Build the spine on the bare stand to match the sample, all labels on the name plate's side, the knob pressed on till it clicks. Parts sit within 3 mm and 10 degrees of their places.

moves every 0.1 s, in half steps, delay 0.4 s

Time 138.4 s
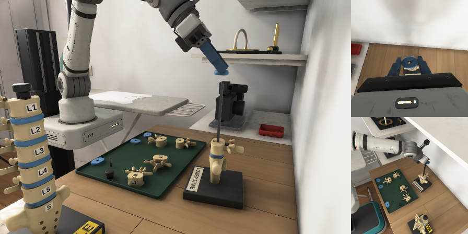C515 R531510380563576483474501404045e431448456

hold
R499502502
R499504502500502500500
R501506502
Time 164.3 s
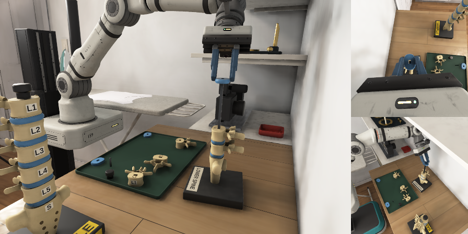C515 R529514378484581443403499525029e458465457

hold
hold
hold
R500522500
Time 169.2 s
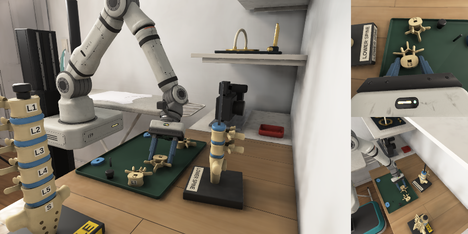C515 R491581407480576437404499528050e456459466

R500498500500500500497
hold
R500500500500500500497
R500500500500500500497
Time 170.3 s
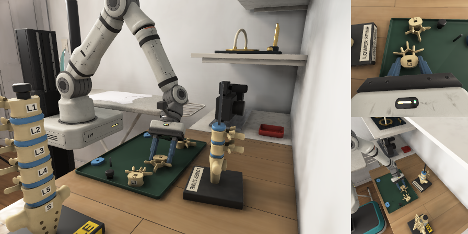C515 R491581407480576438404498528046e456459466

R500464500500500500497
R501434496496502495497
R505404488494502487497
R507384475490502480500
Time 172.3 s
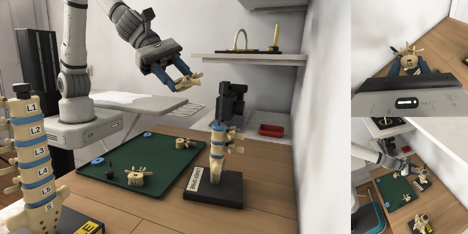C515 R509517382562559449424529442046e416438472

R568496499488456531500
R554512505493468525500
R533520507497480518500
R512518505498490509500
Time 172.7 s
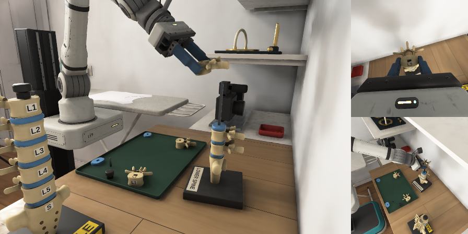C515 R521508378568566469450511414046e421441464

R502510501
hold
hold
hold
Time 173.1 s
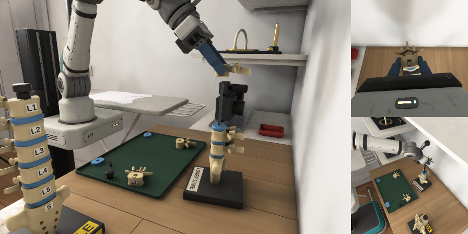C515 R531510378562576479468500405046e430447457

R501500502
R501504502
R500506500
R500508500
R500508500
R500508500
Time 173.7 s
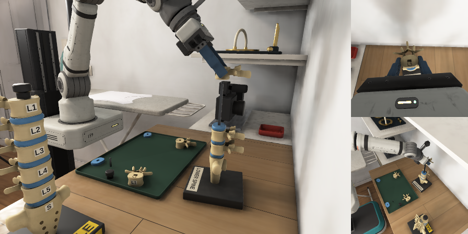C515 R531511379562576479469500405046e431448456

R500510500
R500510500
R498510501
R498508501
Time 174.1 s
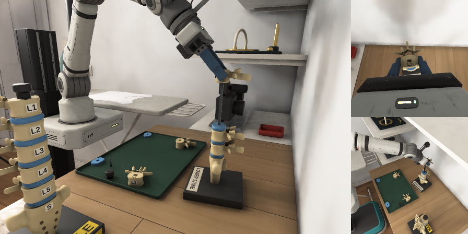C515 R531513379562576479469500405046e432448456

R500504500
hold
hold
hold
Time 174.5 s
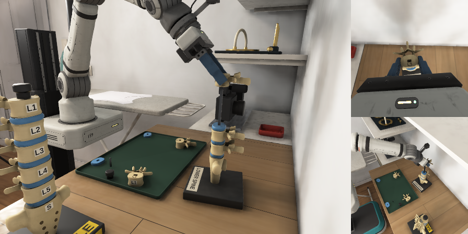C515 R531516379562576480469500405046e432448456

R500518500
R500540500
R500566500
R500578500
R500576500
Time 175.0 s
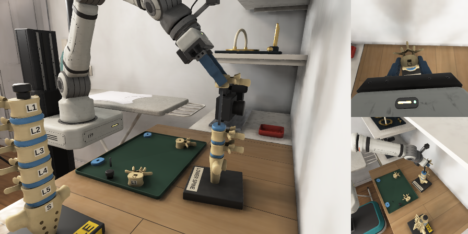C515 R531516379562576479469500405046e432448455

R500560500
R500544500
R500526500500500500511
R500512500
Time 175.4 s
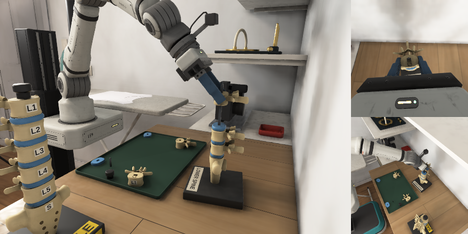C515 R531528379562576480469500405046e434451453

hold
R500500500
hold
hold
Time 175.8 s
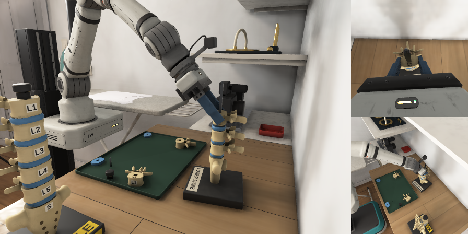C515 R531538379562576479469500405046e436453451

hold
hold
R487484504
R474468510500500500485
R458454514499504498500
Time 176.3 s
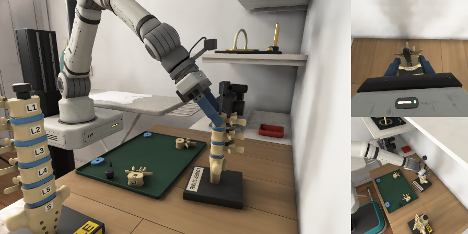C515 R531539379562576479469500405057e437453451

R449454517501512496500
R428468523505526490500
R409486531510538485500
R398504536514548483500
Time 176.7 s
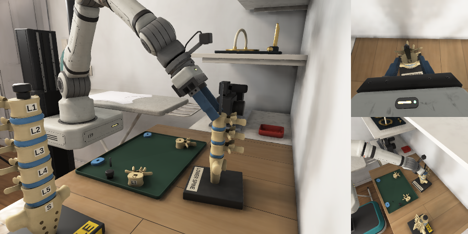C515 R528534380562576479468500405050e434451453

R395518534515554485500
R397530534516558489500
R401536533514560492500
R403542532513560494500
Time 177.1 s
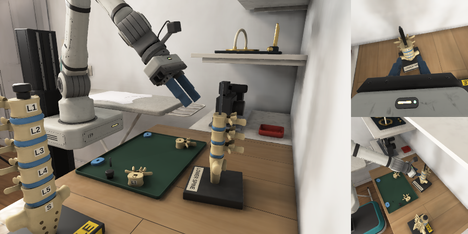C515 R509529386562571467445510417042e419440466

R401548531511560495500
R399552531508560498500
R399558531507560502500
R399564533508560506500
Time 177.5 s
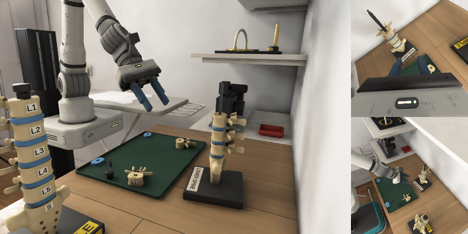C515 R490534392552571452420521444042e412436474

R399568533510560512500
R400574537511558518500
R406580536513556523500
R423582531514546525500
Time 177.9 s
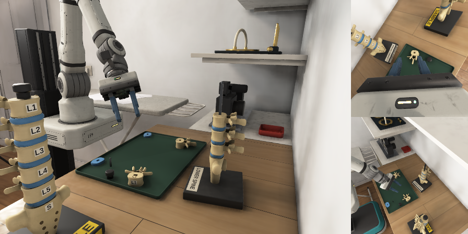C515 R468545399528574439404524485042e407434481

R444576522514536525500
R470558513509522518500
R491538505505510509500
R498520501
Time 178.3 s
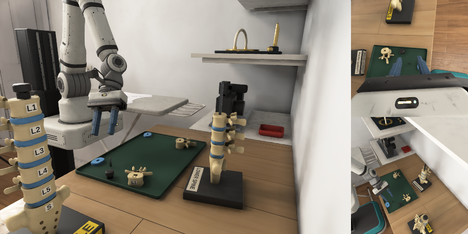C515 R446562407489580441405508529042e415437475

hold
hold
hold
R500510500500502500500
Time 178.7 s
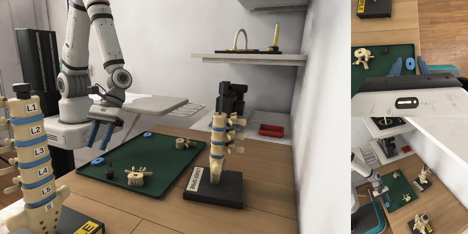C515 R442571409476581447408499539042e423440469

R500524500500506500500
R502536499
R500542500
R500536500
R500524500500500500497
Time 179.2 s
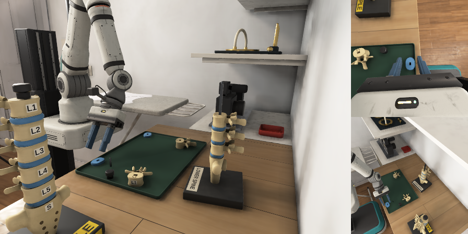C515 R442572409476581447408499540042e425441467

R501510502
hold
R500500500
R500500500500500500497
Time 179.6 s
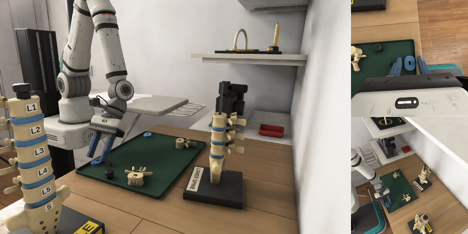C515 R442580409474581447409499542042e431446462

hold
R500500500500500500497
hold
R500500500500500500497
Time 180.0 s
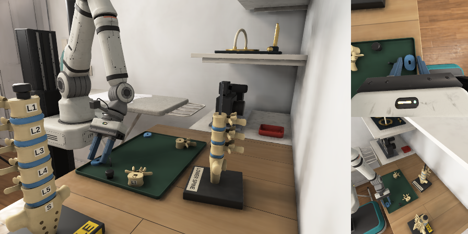C515 R442582409474581447409499542036e433447461

hold
hold
hold
hold
hold
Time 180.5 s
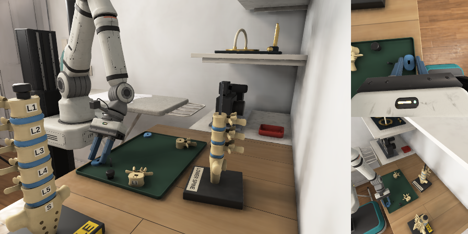C515 R442582409475581447409499542034e433447461

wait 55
R500482500
R502460499
R506434498
R513416494500498500500
R532402487
R551398481500496500500
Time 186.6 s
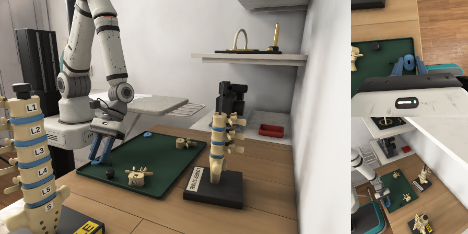C515 R442579409475581447409499542034e430444463

R568402476500494500497
R578408473
R585414469500496500500
R589420468500494500497
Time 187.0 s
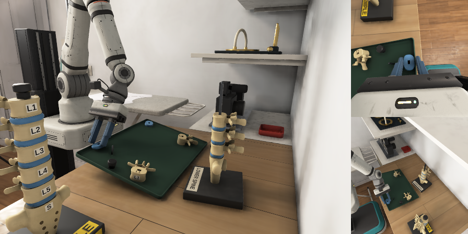C515 R445564407475581447409499541032e421439472

R590424466500494500500
R592426465498494501497
R596430464498494501500
R600432465500494500497
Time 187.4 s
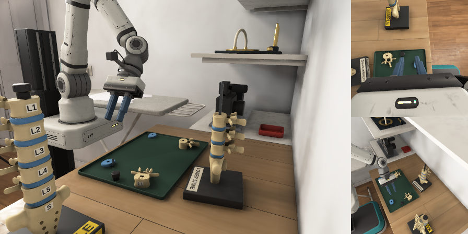C515 R461544402477581446407499538029e418437477

R600436463500494500500
R602440462499494498497
R605446461499494498500
R605452461498494501497
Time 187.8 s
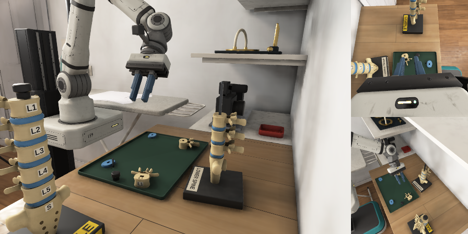C515 R481528395479581445406498534024e424439474

R603462460498496501500
R600470463499496498497
R583484470
R562498476498498501497
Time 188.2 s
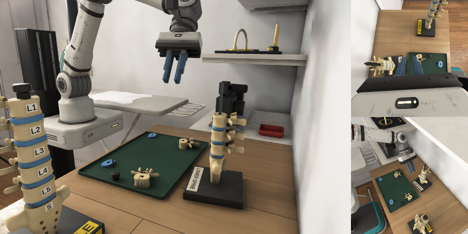C515 R503515387481581445405498530018e437446467

R537510483498498501500
R518516491498498499497
R505512496
R500504500500500500497
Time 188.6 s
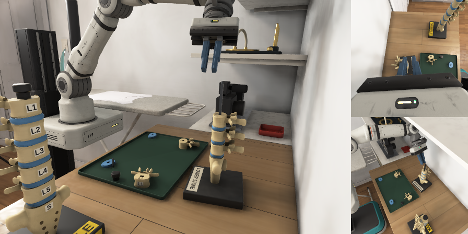C515 R524509380483582445404498527012e453460460

hold
hold
hold
hold
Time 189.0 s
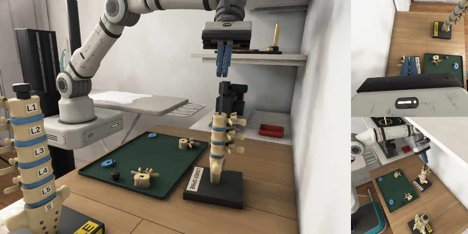C515 R529512378483581444404499526002e458465457

R492502515500500500540
R481504535500500500540
R465508564499500498540
R453520589499498498540
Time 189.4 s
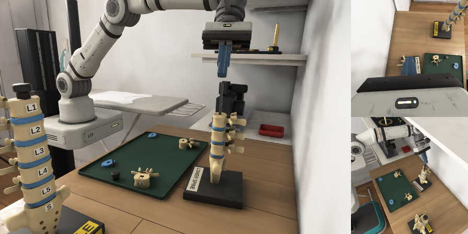C515 R529512378483581444404498526000e458465457

R445532599500498500534
R444540602
R445548599
R445552599500498500500
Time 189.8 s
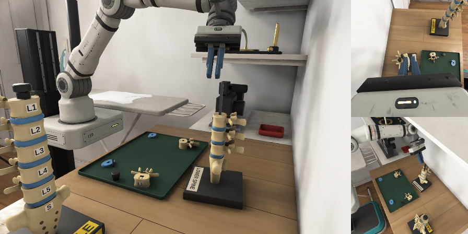C515 R524514387484581444404499526013e453458462

R447556599
R447558597502498501500
R448562594502498501500
R450562594
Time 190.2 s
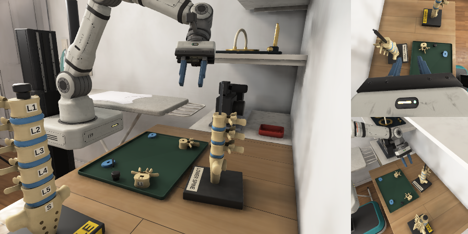C515 R512523408484581443403499525042e441446474

R450564594
R451568591502498499500
R451570589
R453572589
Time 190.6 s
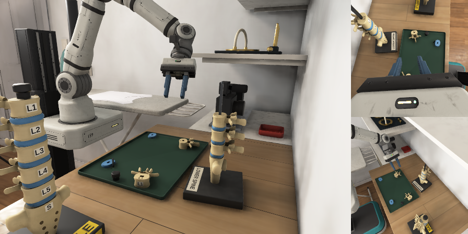C515 R500535428486580442403499523042e432441483

R454576586501498502500
R457578581
R462574569
R469566553502500499500
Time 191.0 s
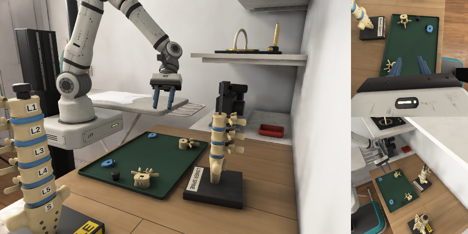C515 R489549448487580442402500522042e429439489

R484552530
R493536512
R499518502
R500506500
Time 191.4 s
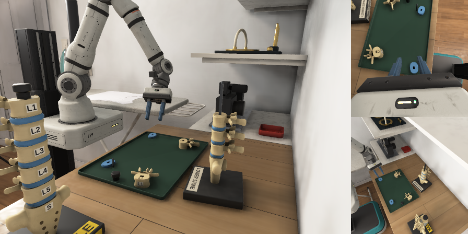C515 R480567464487580442402499521042e436442496

hold
hold
R501510502500504500500
R501524502500508500500
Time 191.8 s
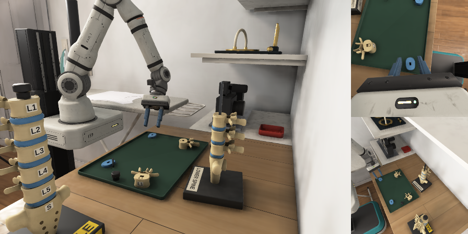C515 R479572466487580442402499521042e440444497

R501536502
R500540500
R500534500
R500524500502500499497
hold
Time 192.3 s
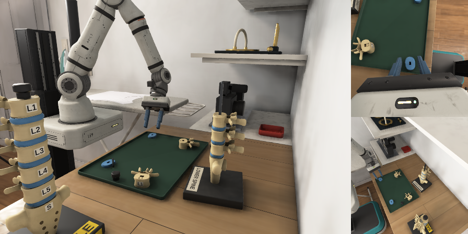C515 R479574466485580442403499524042e443445497

R498502501500500500500
hold
R500500500500500500497
R500500500
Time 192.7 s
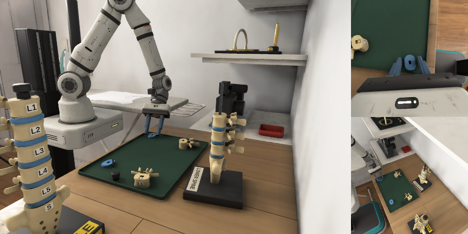C515 R479581466485581443403499524042e449449498

R500500500500500500497
hold
R500500500500500500497
hold
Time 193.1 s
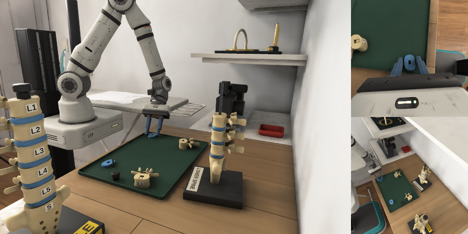C515 R479582466485581443403499524036e449449498

R500500500500500500497
hold
hold
hold
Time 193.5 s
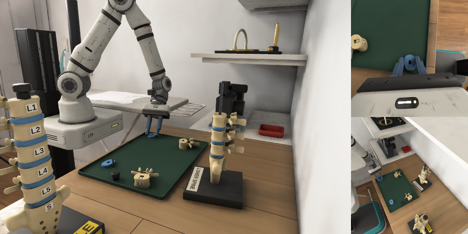C515 R479582466485581443403499524030e449449498

R500478500
R500454500
R504428493
R509410481
R522400460
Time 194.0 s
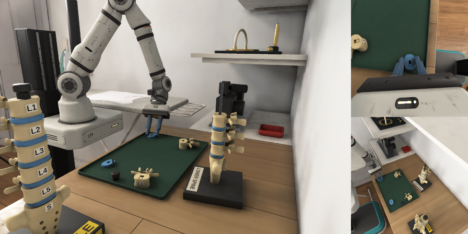C515 R479582466485581443403499524030e449449498

R531398441
R540404428
R544412421
R546418414
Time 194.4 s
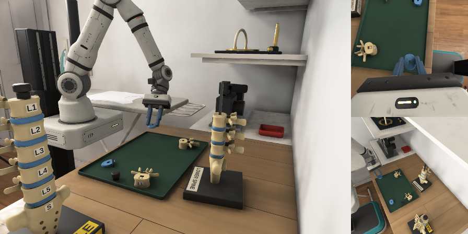C515 R480568465485581443403499524030e438443496

R549420411
R550424408498502501500
R552430406
R553434403
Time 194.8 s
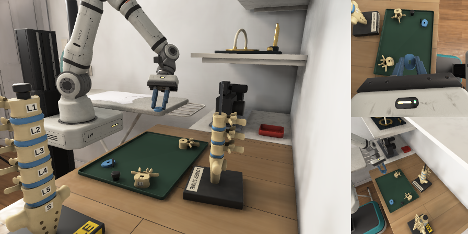C515 R488548451485581444403499524030e428438491

R553436401
R553438401
R556442400
R558448398499500498500
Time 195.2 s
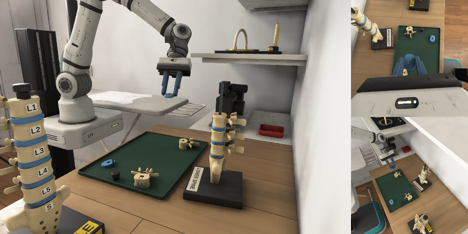C515 R499532431484581444403498526030e429439485

R557454394
R557460394
R555468396
R549484411
